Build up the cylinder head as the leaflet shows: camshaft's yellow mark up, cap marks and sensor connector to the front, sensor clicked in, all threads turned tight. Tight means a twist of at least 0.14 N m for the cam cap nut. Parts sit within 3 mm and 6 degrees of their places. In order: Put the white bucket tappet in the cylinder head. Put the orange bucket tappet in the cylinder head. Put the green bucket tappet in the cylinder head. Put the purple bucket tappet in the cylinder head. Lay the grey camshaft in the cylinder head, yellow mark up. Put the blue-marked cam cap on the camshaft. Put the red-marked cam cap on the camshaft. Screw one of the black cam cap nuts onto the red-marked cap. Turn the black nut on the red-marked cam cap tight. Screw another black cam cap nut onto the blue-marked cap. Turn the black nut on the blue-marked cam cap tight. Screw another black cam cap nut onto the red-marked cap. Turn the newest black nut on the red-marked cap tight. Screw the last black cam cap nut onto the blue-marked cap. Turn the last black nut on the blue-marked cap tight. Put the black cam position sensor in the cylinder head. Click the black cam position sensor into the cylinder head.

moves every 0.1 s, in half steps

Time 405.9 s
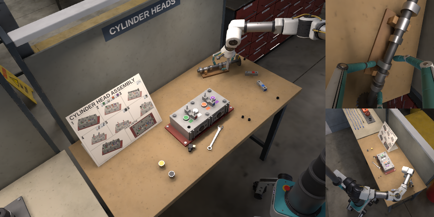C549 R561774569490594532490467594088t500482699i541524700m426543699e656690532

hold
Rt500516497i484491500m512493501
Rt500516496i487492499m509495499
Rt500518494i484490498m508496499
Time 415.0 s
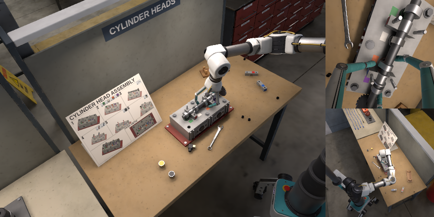C549 R528758476487598512448483584089t500479699i540524700m426542699e615695510

R503488494t500489502
R505474493t500497502
R508446491500502500500t500508502
R514420492500506500500t500512499
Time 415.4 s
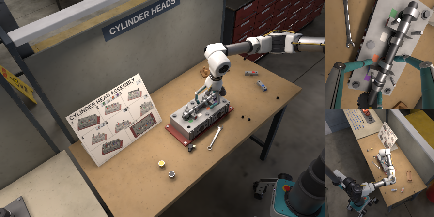C549 R528754475487598512448483584093t500474702i540525700m426542699e615694510

R530408504500520500500i500499500
R551410521499538498500e515446535
R584434547495560496500t500501499e546432561
R614460567493578495500i500500499e578434577
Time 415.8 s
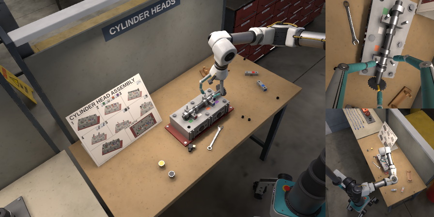C549 R536739478490599514466484593087t500482700i541524700m426542699e617685516

R634482578491582496500e606464578
R641494583491580496500e627486573
R644502584491576496500
R644510584491574496500
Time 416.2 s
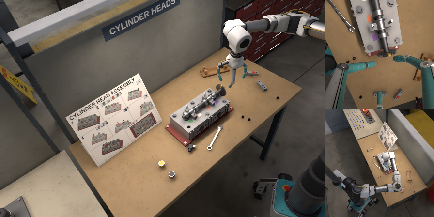C549 R560738493497599511513489599087t500483699i541524699m426542699e638680529

R641522583492574498500
R638536580493574499500
R634556578493574499500
R628570575494574501500
